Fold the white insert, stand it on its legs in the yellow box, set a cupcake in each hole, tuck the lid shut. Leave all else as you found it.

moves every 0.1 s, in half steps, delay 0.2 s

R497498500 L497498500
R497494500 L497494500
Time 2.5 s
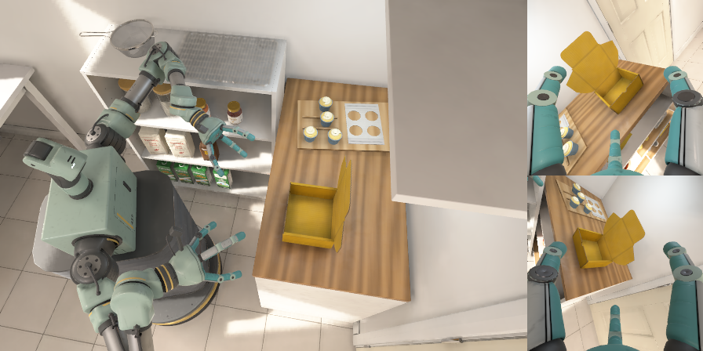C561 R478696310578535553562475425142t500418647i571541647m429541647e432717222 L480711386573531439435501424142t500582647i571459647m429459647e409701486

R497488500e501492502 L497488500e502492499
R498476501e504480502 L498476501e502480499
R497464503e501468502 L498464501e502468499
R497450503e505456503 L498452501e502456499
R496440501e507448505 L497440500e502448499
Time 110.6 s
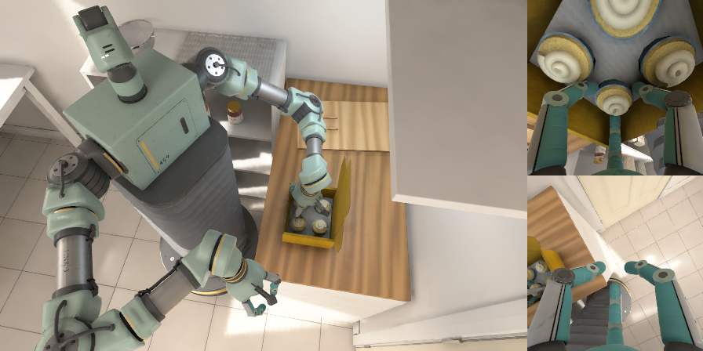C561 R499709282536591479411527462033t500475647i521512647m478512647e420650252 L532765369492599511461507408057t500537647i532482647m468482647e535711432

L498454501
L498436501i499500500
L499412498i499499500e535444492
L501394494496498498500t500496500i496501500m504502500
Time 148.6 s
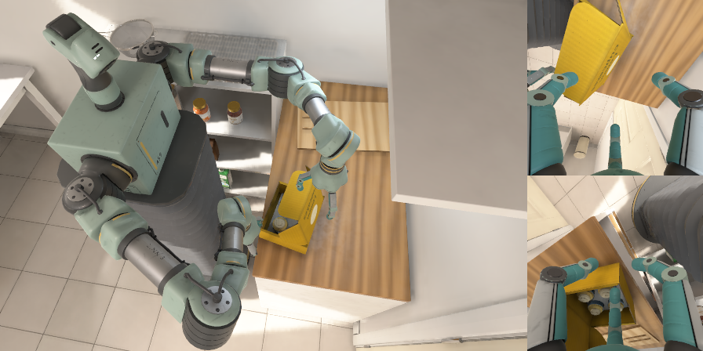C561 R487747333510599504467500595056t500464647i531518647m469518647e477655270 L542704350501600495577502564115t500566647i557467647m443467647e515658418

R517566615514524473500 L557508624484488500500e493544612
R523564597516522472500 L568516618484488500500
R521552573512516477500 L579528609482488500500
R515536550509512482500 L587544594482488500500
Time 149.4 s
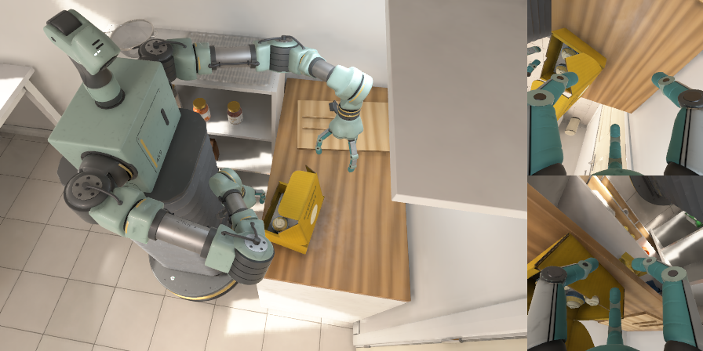C561 R490762364530595509488495599056t500464647i531518647m469518647e490678297 L561711386503597477568515571115t500566647i557467647m443467647e514671451

L563562513490492498500
L539544507493494498500
L519522505
L506508501
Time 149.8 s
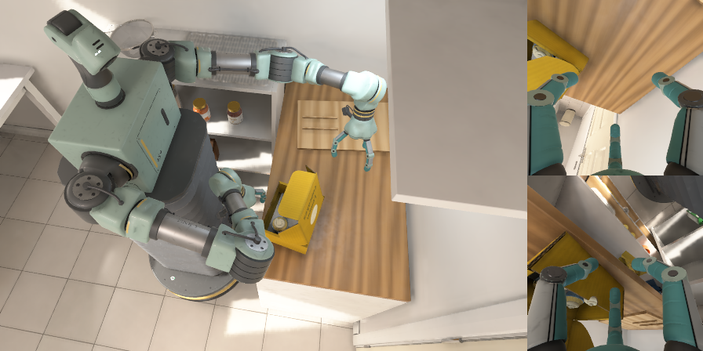C561 R490763364531595509489494599056t500464647i531518647m469518647e490679298 L575723391503595469564521573115t500566647i557467647m443467647e514678446

hold
hold
hold
hold
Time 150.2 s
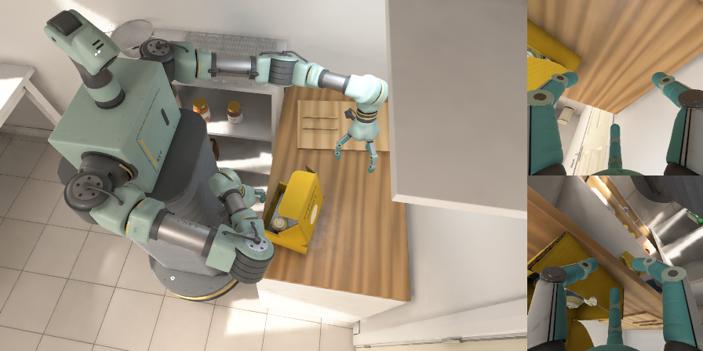C561 R490762364531595509488494599056t500464647i531518647m469518647e490679298 L578726392504595468564522574115t500566647i557467647m443467647e514679444

hold
R497498497 L496496498
R498498494
hold
R497498497
hold
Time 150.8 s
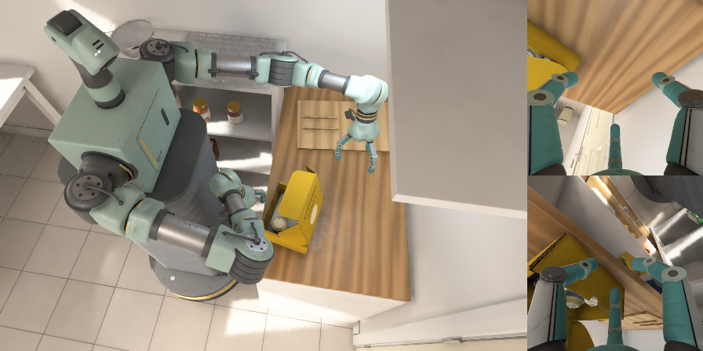C561 R490763364531595509489494599056t500464647i531518646m469518647e490679298 L578726392505595468564522574115t500566647i557467647m443467647e514679444

hold
R500498487
R501498476500498500500
R505498462
R510498456
R520498461500496500500
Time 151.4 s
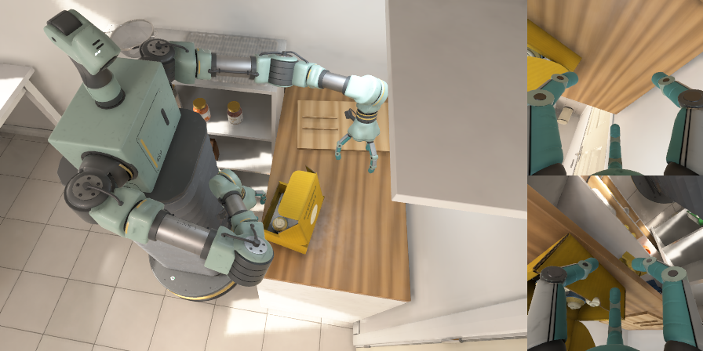C561 R490763363531595509488494599056t500464647i531518647m469518647e490678296 L578726392505595468564522574115t500566647i557467647m443467647e514679444

R529498469500494500500
R539498478499492498500
R544498484499488498500
R548498486500486500500
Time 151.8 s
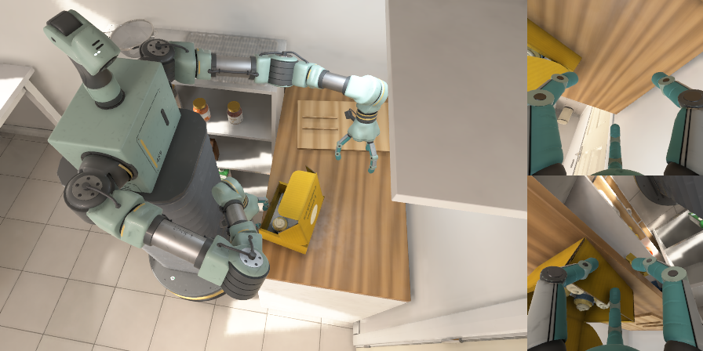C561 R493763356531595510486494599056t500464647i531518647m469518647e487677289 L578726391505595468564522574115t500566647i557467647m443467647e514679444

R551496487500486500500m499500500
R551496487500486500500
R550496488500486500500
R548496486502486499500
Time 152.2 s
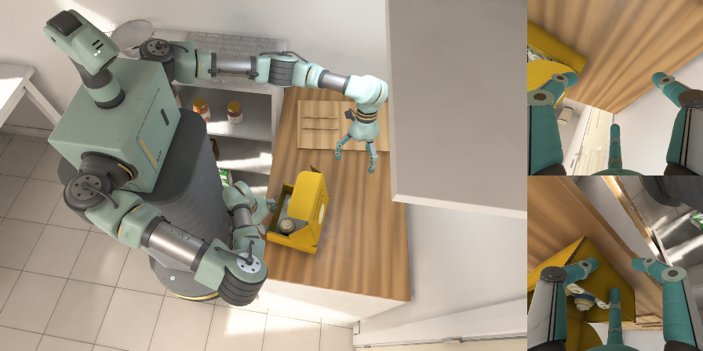C561 R500763354530595511480495598056t500464647i531518647m469518647e486674286 L578726392505595468564522574115t500566647i557467647m443467647e514679444

R547498488502486499500
R542498489502486499500t500500499
R535498492500488500500m499500500
R523496494
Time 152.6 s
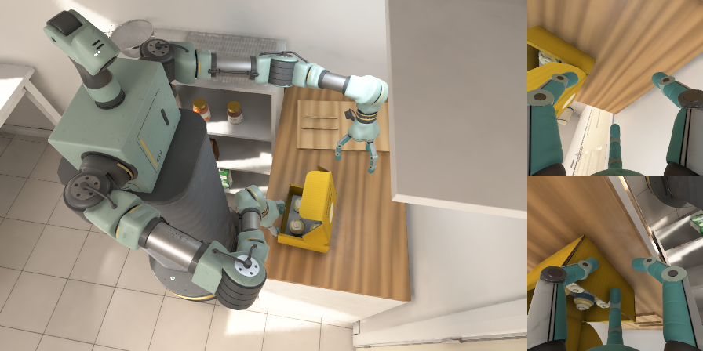C561 R507763352529595513474494596056t500464647i531518647m469518647e485671284 L578726391505595468564522574115t500566647i557467647m443467647e514679444

R510496497t500503500i497498500m503498500
R493496501t500511501i491495500m509495500
R477494501499498498500t500503501i499499500m501499500
R469484494496490493500t500507498i489494497m511493497
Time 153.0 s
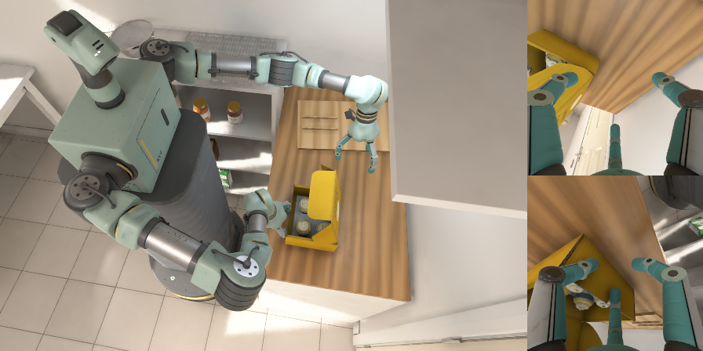C561 R513763351528595516468494594054t500465646i531518646m470518646e485669283 L578726391505595468564522574115t500566647i557467647m443467647e514679444

R470470483493480485500t500515494i479488491m521488491 L494496499
R477456472489472480500t500504500i497498500m503498500 L489498499
R484446464487466477500t500502500i499499500m501499500 L482500497
R488444460484464474500t500495503i508505504m491505504 L475504495
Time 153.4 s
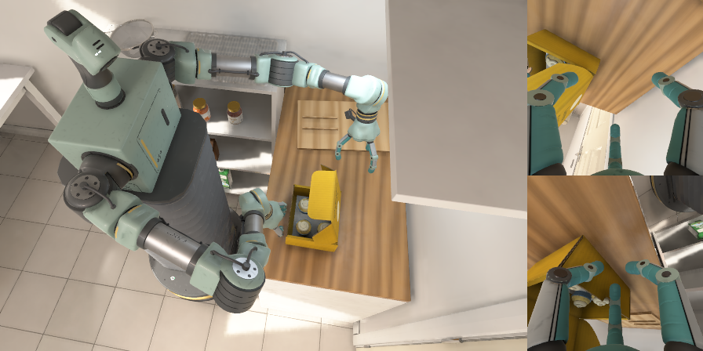C561 R510761350531594515464497593028t500476644i518510644m482510644e485669282 L578726391505595468564522574115t500566647i557467647m443467647e514679444

R493442459484462474500 L469506494
R498442460483462473500 L469506494
R504444461481462474500i502501501e468472454 L472506494
R510446461481462474500e463482452 L479504497
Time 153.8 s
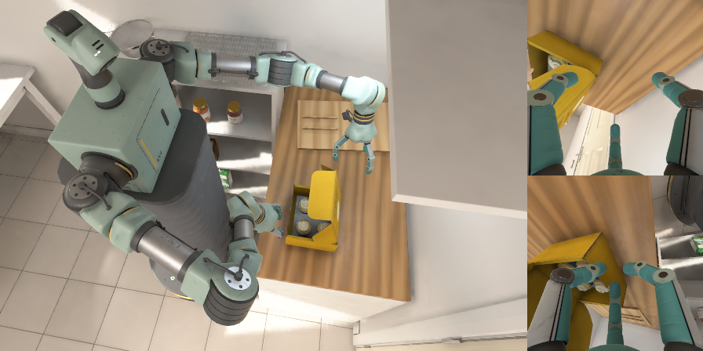C561 R509753345540591515447509585031t500476646i520512645m480511645e481663276 L576727391505595468563522574115t500566647i557467647m443467647e513681447

R515448462480464472500m500500501e464482457
R524450463478464474500e469476466
R528452464477464472500e468482464
R535454466476466473500e469486466
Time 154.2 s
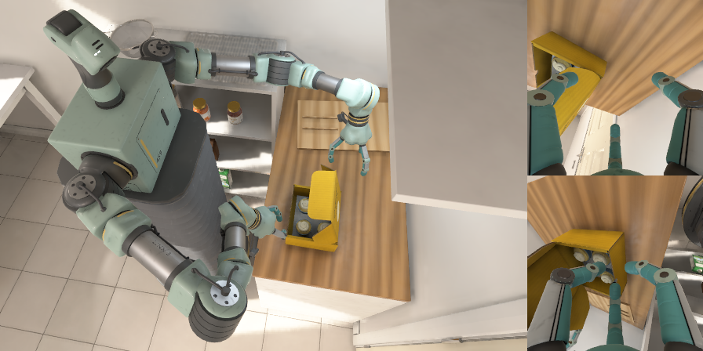C561 R510744338549586515434525571034t500475646i522512646m478512646e476659269 L573728390505595468563522574115t500566647i557467647m443467647e512682449

R537452467476466473500e468488467
R541456469476466473500e473482473
R541456469476466473500e471488474
R544456469474468472500e471496474
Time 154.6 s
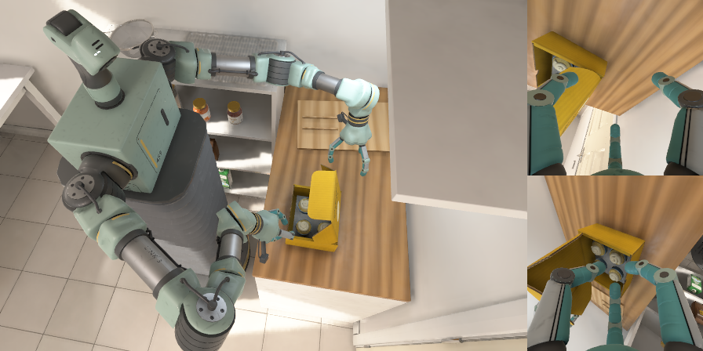C561 R516737333558580515427543553034t500475646i522512646m478512647e471656263 L572728390505595468563522574115t500566647i557467647m443467647e512682449

R544456469474468472500
R543460470476470473500
R540462473478472477500
R532470479482478481500 L497496503
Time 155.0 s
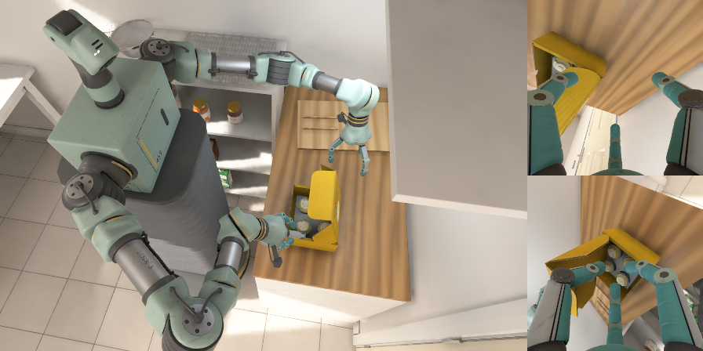C561 R523731328566573516427559533034t500475646i522512646m478512647e466655259 L572728390505595468564522574115t500566647i557467647m443467647e512682449

R521478485487484487500
R512486493
hold
hold
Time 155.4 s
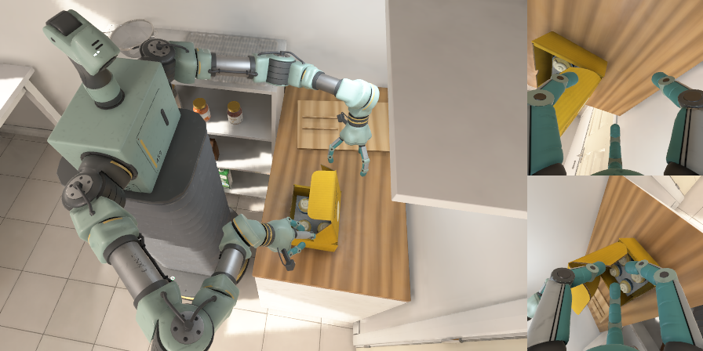C561 R529726324571568518430569518034t500475646i522512646m478512647e463652256 L572728390505595468564522574115t500566647i557467647m443467647e512682449

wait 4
R497498503
R495496504 L498496504
hold
hold
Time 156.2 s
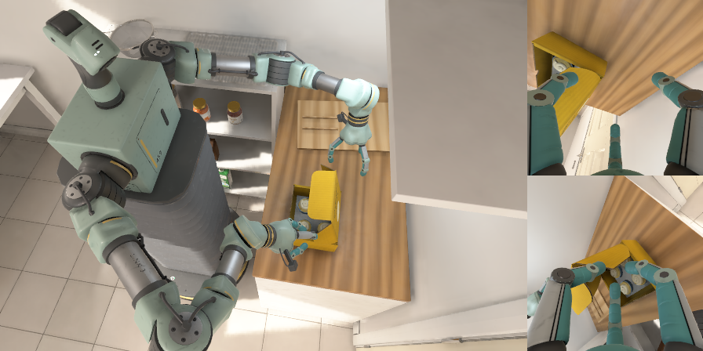C561 R530725324572567518431571514034t500475646i522512646m478512647e463651256 L572728390505595468564522574115t500566647i557467647m443467647e512682449

hold
hold
R502504499 L492498494
R507510496499498498500t500504500i497498500m504498500 L487500487500502500500
R516520494i496498500m505497500 L482502478
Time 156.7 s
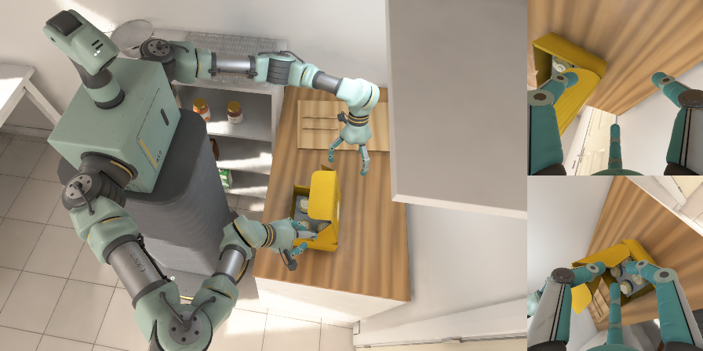C561 R530725324572567518431571514034t500475646i522512646m478512647e463651256 L573728390505595468564522574115t500566647i557467647m443467647e512682449

R525528495t500505500i496498500m505497500 L478502474
R528532500t500504500i496498500 L478502474500502500500
R531530506t500504499i495497498m506496497 L478502477
R528526508t500501500i498499500m501500499 L481502480
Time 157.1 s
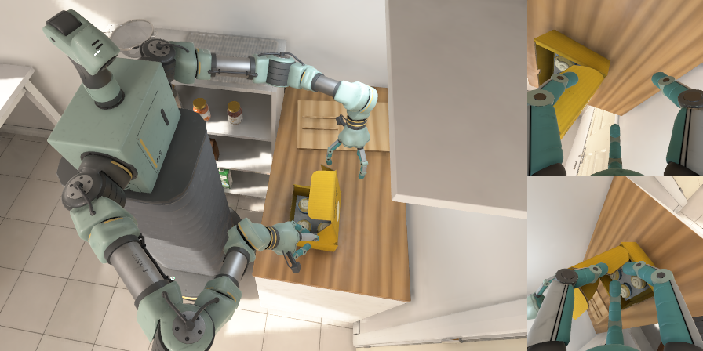C561 R533728323572566519431571513024t500480646i518511646m483510647e464653257 L570729387504595468564522574115t500566647i557467647m443467647e512683449

R520520509t500504498i494497497m507496497 L483500486
R512512508t500499501i501500501m498501501
Rt500499501 L492498496
hold
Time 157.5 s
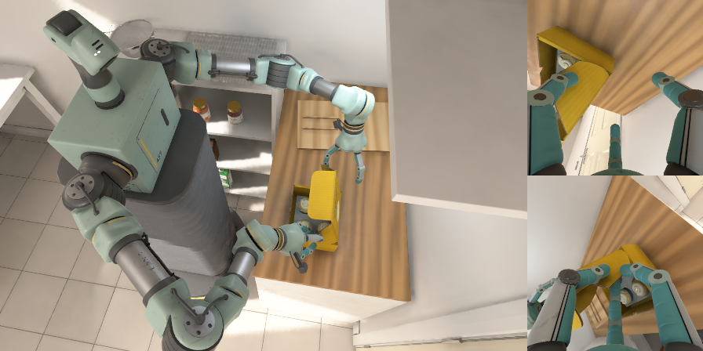C561 R537733324572566519431571513015t500484645i513508645m488507645e467656259 L568729384504595468565522573115t500566647i557467647m443467647e512684448

hold
hold
Rt500505500i496498500m504498500
hold
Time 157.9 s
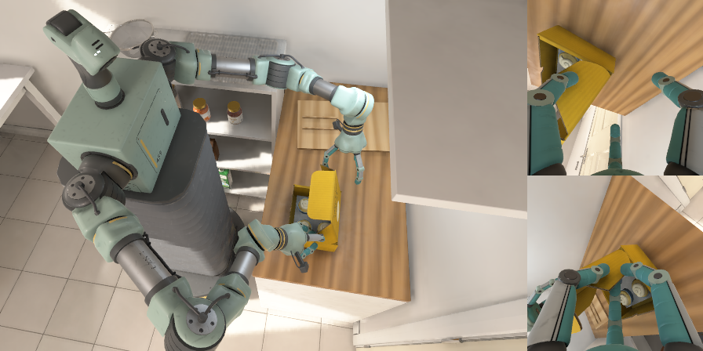C561 R538733325572566519431571513020t500482647i516509646m485509646e468657260 L568729383504595468565522573115t500566647i557468647m443467647e512684448

Rt500505500i496498500m504498500 Li499499500
Rt500505500i496498500m504498500
Rt500505500i496498500m504498500
Rt500505500i496498500m504498500
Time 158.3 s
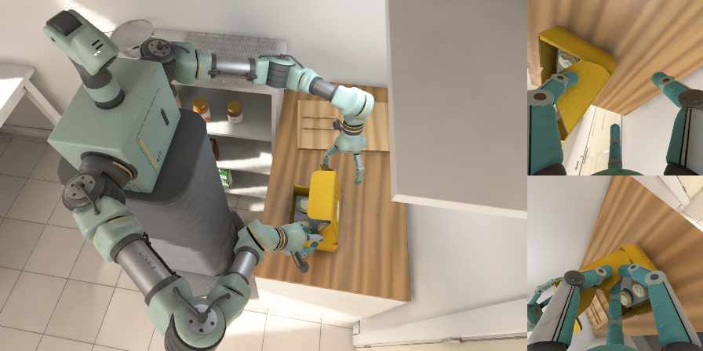C561 R538733324572566519431571513011t500487647i512507647m488507646e468657260 L568729383504595468565522573115t500566647i557467647m443467647e512684448

Rt500506500i496497500m500500499
Ri495497500m499500500
Ri495497500
Rt500508495i491495494m511493495
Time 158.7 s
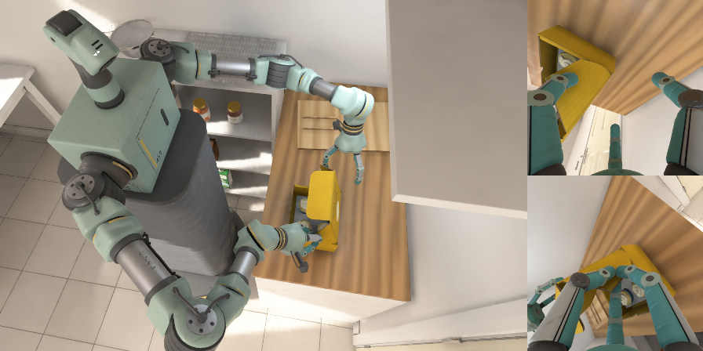C561 R538733324572566519431571514004t500492648i508504647m489507647e468657260 L568729383504595468565522573115t500566647i557467647m443467647e512684448

Rt500515491i483490487m520488488
Rt500520486i477487480m525485481
Rt500517489i481488484m521487485
Rt500513492i485491489m517489489
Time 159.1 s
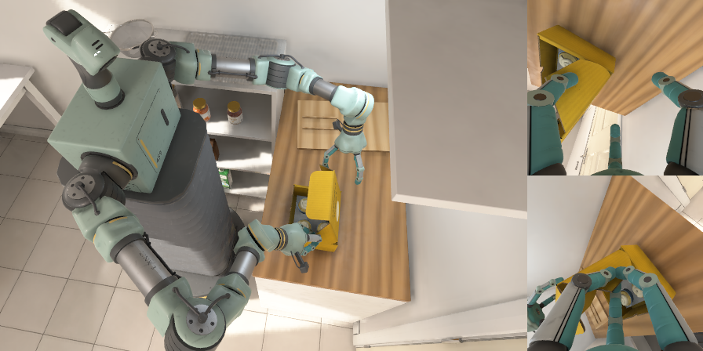C561 R538733324572566519431571514000t500494647i506504647m491506647e468657260 L568729383504595468565522573115t500566647i557467647m443467647e512684448

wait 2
R497496505501506502500 L493498498
R496496508503514500500 L491498495500502500500i501500500
R496494514507524502500 L487498487
R497494518510532502500 L486496483
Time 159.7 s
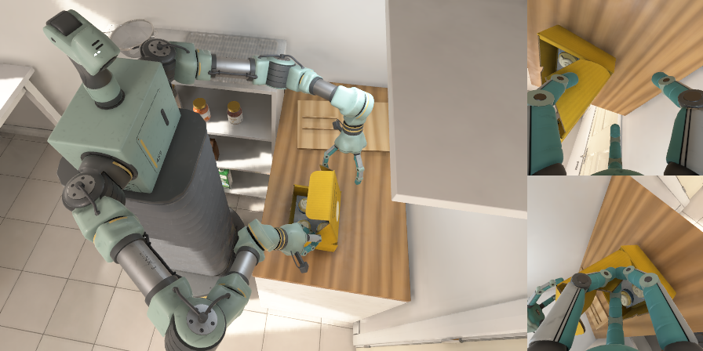C561 R538733324572567518431571515000t500494646i506504646m491506646e468657260 L567729383504595468565522573115t500566647i557467647m443467647e512684448

R498494523511538504500 L486496480
R499494524512540505500 L488494482
R499492524511542504500 L489494480
R500492526511542504500 L488494479
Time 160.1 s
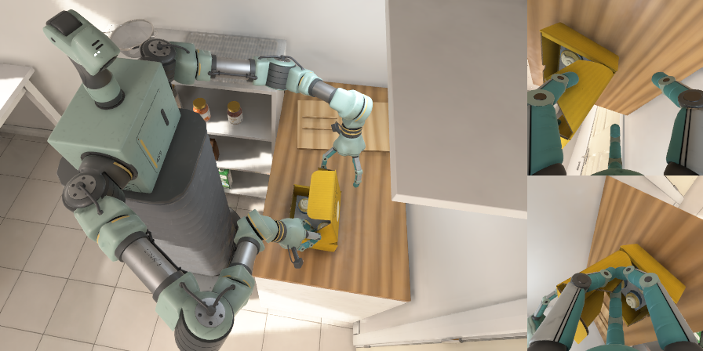C561 R538733327574567509434569530000t500494646i506504646m491506646e471660263 L566729381504595468565522573115t500566647i557468647m443467647e512684447

R499494527510544502500 L488496479
R500494526510544502500t500515491i482490487m519488487 L489496478
R499496527510544500500t500517490i480488485m521487485 L489496478
R499496527509542498500t500519488i478487482m523485482e543510565 L489498478i500498499
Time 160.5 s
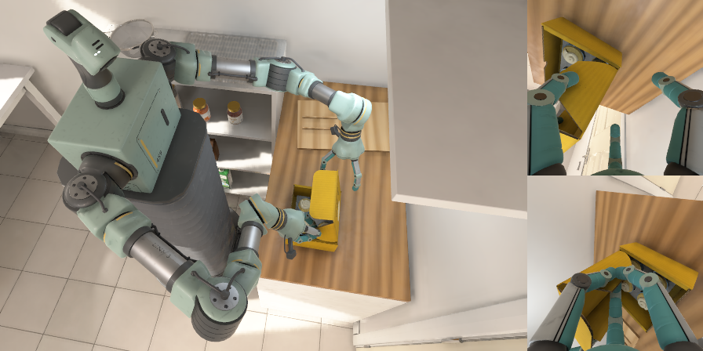C561 R538733330573569496441565548000t500494646i506504646m491506646e477662270 L565729377504595468565522572115t500566647i557468647m443467647e512684445

R494500528508540491500 L485502479i500497499
R492504525505536488500m523485483 L482504481
R487510519503528485500m523486483 L480508488
R486510514502516483500 L481508495i500496500
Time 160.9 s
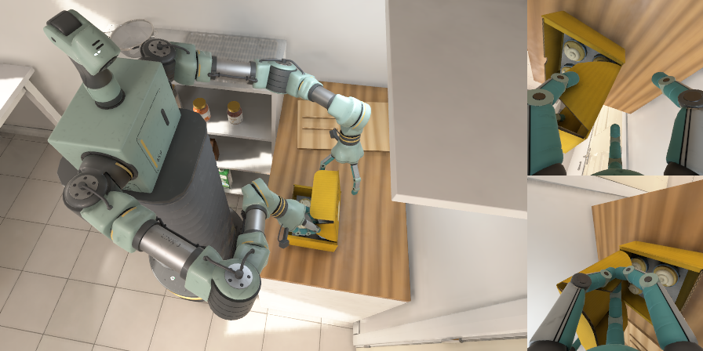C561 R538733333571568484455563563000t500495646i506503646m491506646e483664279 L564729374504595468565522572115t500566647i557469646m443467647e512684443

R486508509500508487500 L486506499
Li500496500
Li500496500
hold
